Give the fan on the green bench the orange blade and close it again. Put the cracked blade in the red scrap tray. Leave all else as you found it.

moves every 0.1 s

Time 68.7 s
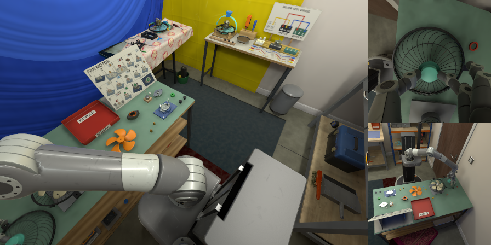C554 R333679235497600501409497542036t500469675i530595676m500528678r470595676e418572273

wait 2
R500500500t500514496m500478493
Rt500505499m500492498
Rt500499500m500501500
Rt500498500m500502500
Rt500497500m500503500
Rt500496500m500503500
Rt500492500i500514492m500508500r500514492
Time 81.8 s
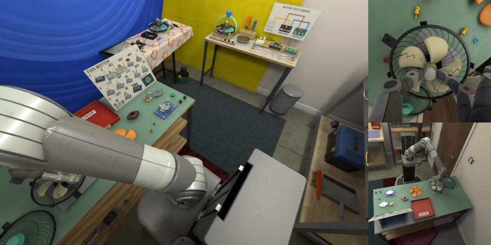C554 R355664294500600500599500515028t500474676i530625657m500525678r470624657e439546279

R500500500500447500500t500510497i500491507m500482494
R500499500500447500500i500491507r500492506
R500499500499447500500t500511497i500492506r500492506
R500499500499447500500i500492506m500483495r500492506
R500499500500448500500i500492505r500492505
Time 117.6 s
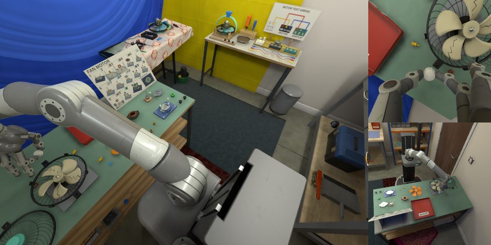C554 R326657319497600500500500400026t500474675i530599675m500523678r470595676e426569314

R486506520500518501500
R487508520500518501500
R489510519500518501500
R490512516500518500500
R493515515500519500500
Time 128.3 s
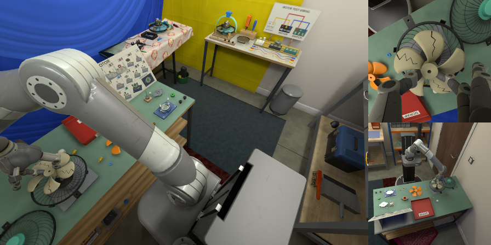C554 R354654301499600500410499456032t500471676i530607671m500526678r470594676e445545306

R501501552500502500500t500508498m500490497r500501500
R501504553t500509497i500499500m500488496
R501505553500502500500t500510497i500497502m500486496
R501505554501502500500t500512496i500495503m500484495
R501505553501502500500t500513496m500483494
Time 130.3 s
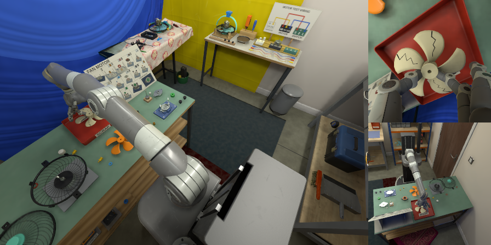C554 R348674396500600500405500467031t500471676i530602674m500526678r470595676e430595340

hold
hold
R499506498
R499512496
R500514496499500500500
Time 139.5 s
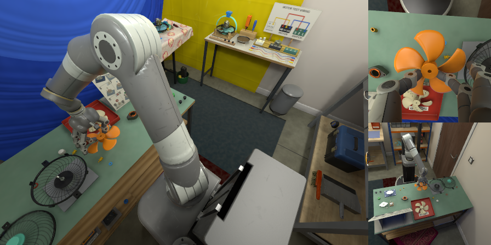C554 R390655340499600499440499420033t500470676i530596675m500527678r470595676e473536318

R467492461500505500500
R466495461499505500500
R466496461499505500500i500499500
R467496461500506500500
R467495460500506500500
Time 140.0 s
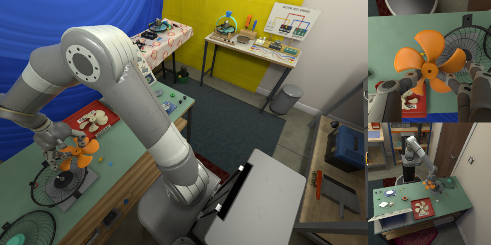C554 R372652319500600499432499427033t500471676i530594676m500527678r470595676e460539314

R467495460500505501500
R467496462500505501500
R469500463499505501500
R473505468499504500500
R484511482500502500500
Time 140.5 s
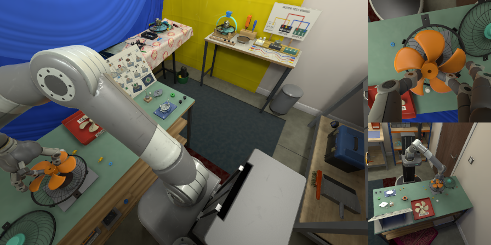C554 R354652298500600499425499433033t500471676i530595676m500527678r470595676e446546308

R495515494
R500510500t500510497m500485496e498504506
Rt500509497m500487496r500499500e501502505
Rt500505498m500493498
Ri500501500r500501500
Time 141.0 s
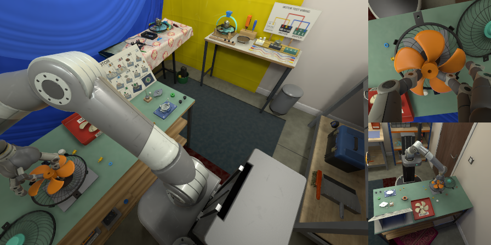C554 R353656296500600499425499434033t500470676i530595676m500527678r470594676e443548309

Ri500502499m500492498r500503499
R501504500501500499500
R501508499502500498500
R501508499502500498500
R501506500
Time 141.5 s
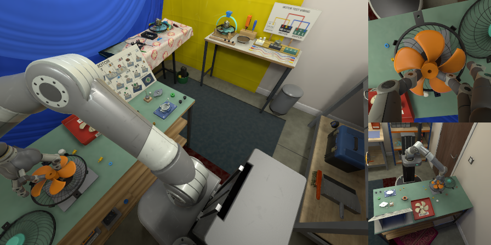C554 R353658296502600501425502434034t500470675i530596675m500527678r470596675e442549308

R501505500
R500505500
R500504500
hold
hold
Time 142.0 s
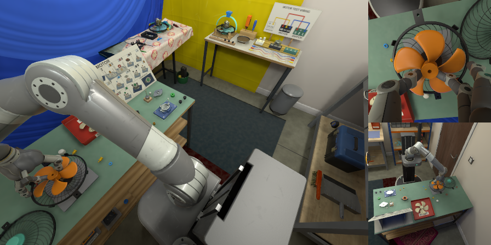C554 R353660296502600501425502434034t500470675i530596675m500527678r470596675e441550308

R500499500
R500500500t500505499i500502499m500493498r500502499
R500504500t500504499i500504498m500494498r500504498
R500510500i500506497m500495499r500506497
R500512500i500507497r500507496
R500512500t500503499i500507496m500496499r500507496
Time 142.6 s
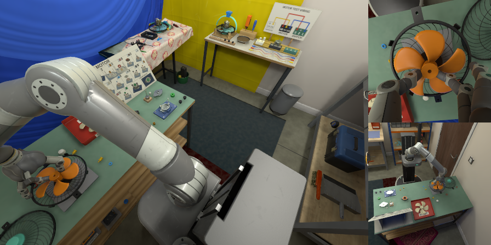C554 R353664296502600501425503434034t500470676i530602672m500528678r470602673e440551309

R500511500i500506497r500506496
R501511501i500505497r500505497
Rr500504498
R500501500
hold
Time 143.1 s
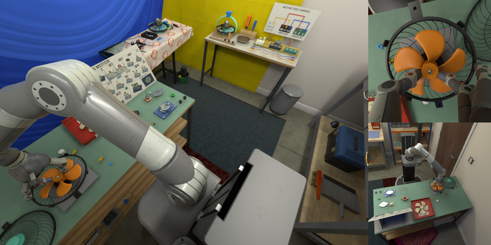C554 R353668296502600501425502434035t500470676i530609669m500528678r470610668e438553309

R500500500
Rm500496499
R501500500499500501500t500501500m500499500
R501499500498500502500t500499500m500501500
R500498501498500502500t500498500m500502500
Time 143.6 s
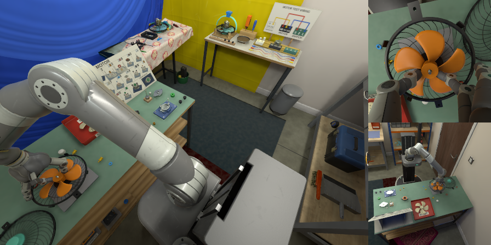C554 R354668296500600499425500434037t500469676i530609668m500529678r470610668e439552310

R500499501498500502500t500496500m500503500
Rt500495500m500504500
R500499500t500491500i500507495m500509500r500507495
Ri500511492r500511492
R500499500i500512491r500511492
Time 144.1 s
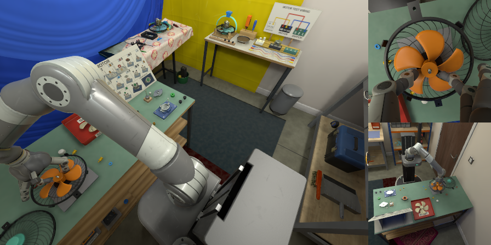C554 R353668296499600498425498434054t500461676i530617663m500538678r470618663e440552311

R500495500i500508493r500508494
R500490500i500505496r500504496
R501486500r500502498
R501486500i500502499r500502498
R500491500r500503497
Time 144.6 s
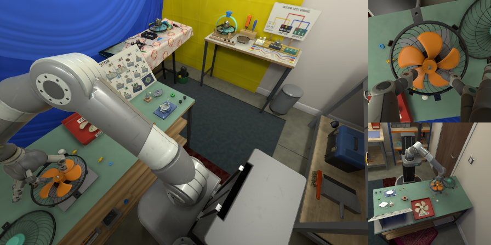C554 R353662296499600498425498434056t500459676i530625657m500539678r470622660e442549310

Rr500505496
hold
Ri500501499r500503497
R500498500
R500491500
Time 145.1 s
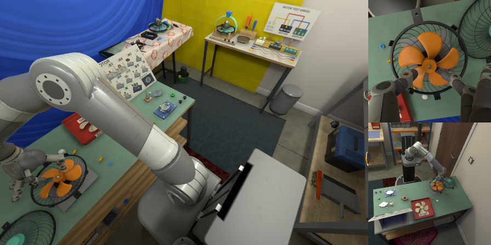C554 R353661296499600498425498434056t500459676i530623658m500539678r470625657e442549310

R499484502t500504500m500495500
R495480508t500505500
R489482515m500495500
R479493527t500501500m500499500
R472505536t500503500i500500499m500494499r500498502
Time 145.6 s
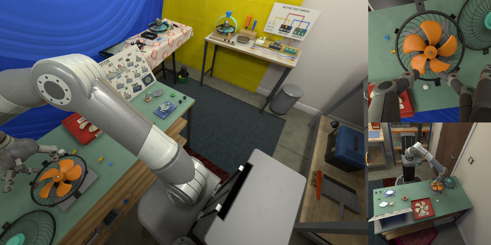C554 R346654305499600498425498434048t500463676i530623658m500534678r470625657e441550311

R468511540501500499500i500501499m500498500r500500501
R468511540m500496499r500499501
R469513539m500501500r500500499
R470517539i500504496r500501499
R472524536r500504496
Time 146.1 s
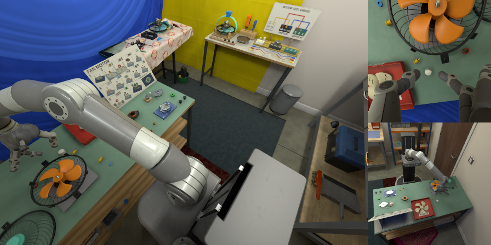C554 R330662327501600498425499434043t500465676i530622659m500531678r470622660e427570316

R475531531501500501500
R481538524i500504496r500504497
R488540515
R494533508r500502498
R497522503501500501500
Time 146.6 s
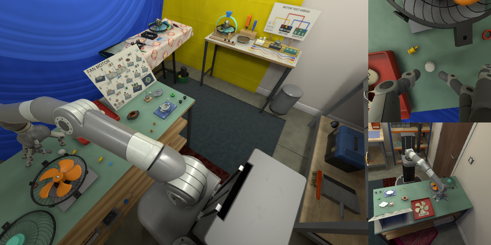C554 R322680336500600499425500434043t500465676i530621660m500532678r470625657e417591318

R499510500
R500503499
hold
hold
R501506499
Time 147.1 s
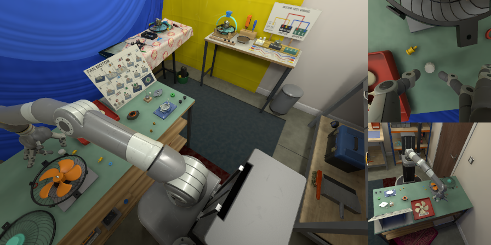C554 R322682336500600500425500434043t500465676i530621660m500532678r470625656e417591318

R501513499
R500515500
R500512500
R500510500
R500510500
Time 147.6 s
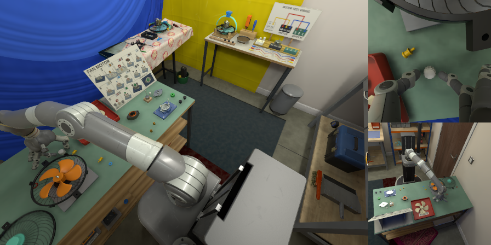C554 R322689336500600500425500434043t500465676i530621660m500532678r470625656e416594319

R500507500
hold
hold
hold
R500500500500501500500t500504500i500503497m500497500
Rt500512500m500489500
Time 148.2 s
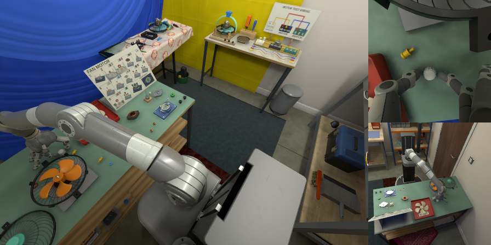C554 R322690336500600500425500434040t500467676i530621660m500530678r470625656e416595319

R500500500500500500500m500489500
Rt500503499i500503497m500496499r500498502
Rt500506498i500500499m500490497r500494505
R500501500t500510496i500497503m500484494r500493506
Ri500494504r500493506
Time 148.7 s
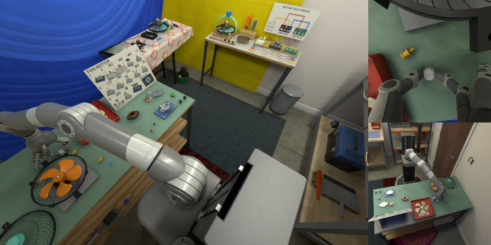C554 R322690336500600500425500434025t500474675i530617664m500522677r470619661e416595318

Rt500511497i500494504m500485495r500492506
Ri500493505r500492506
Ri500492505r500492506
Ri500492505r500492505
R500499500i500494504m500484495r500493505
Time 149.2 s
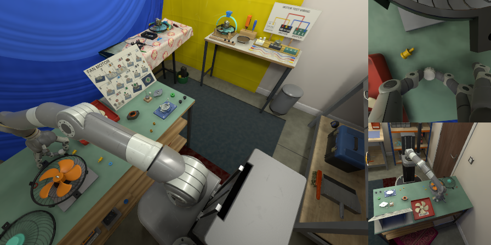C554 R322690336500600500425500434025t500475675i530605671m500523677r470607670e416595318

R500491500i500494503
R500483500500499500500r500496502
R498477499500494500500r500502499e503492500
R496474497500489501500i500496502r500502498e502492500
R494470496501486501500i500496502r500499500
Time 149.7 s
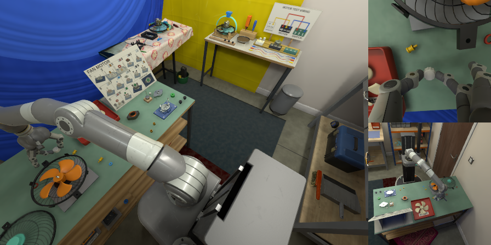C554 R321680335499600500433500426025t500475675i530599675m500523678r470606671e417591318

R494468494501483501500
R495469492501482501500i500497501r500495502
R497471492501482500500r500495502
R501476489500482500500r500495502
R505480486500482500500r500494503
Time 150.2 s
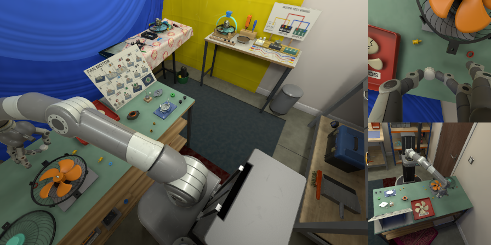C554 R320664330497600501462500407025t500475675i530595676m500523678r470598675e418585315

R508483485500482500500
R509486484500482500500
R511489482500482500500
R513490481500481499500
R515491481500482499500
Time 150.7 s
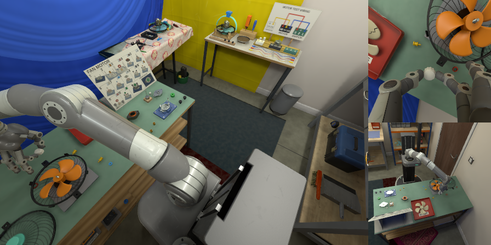C554 R325657320497600501497501400025t500475675i530595676m500523678r470594677e424573315

R515493480500482499500
R516494479500482499500
R516494478500482500500e513484503
R517495478500482499500
R518496478500482499500
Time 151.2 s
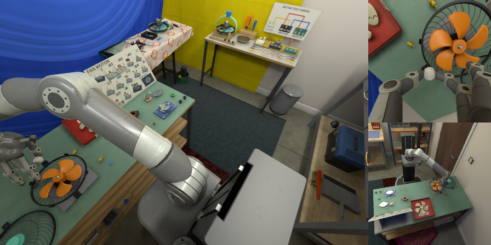C554 R334654308498600501532501405025t500475675i530595676m500523678r470594677e431563315

R518496478500482499500
R518496478500482499500
R518497478500482499500
R518497478499482499500
R519498480500482499500
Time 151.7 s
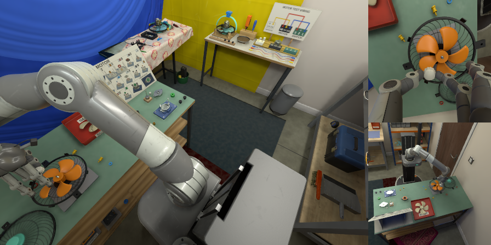C554 R344652296499600500563501422025t500475675i530595676m500523678r470594677e438556314

R520499483500482499500
R521504490500483499500
R522509498500485499500
R517513504499489499500
R510513505499494500500
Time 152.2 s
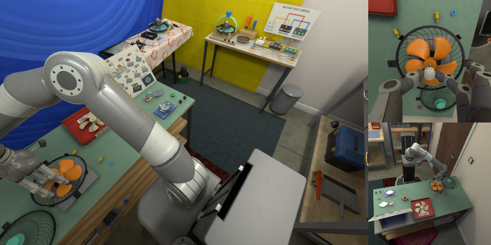C554 R354657294500600500581500442025t500475675i530595676m500523678r470594677e443551316

R504509503
hold
R501500500
hold
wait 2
R500504500
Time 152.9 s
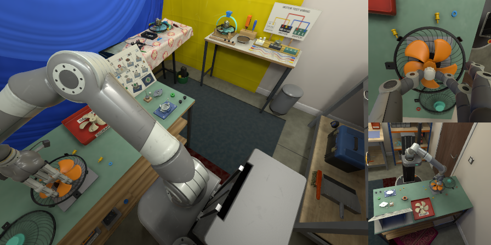C554 R355658294500600500582500442025t500475675i530595676m500523678r470594677e444551317

R500509500500500499500
R500509500
R500507500
R501506501
R500505501
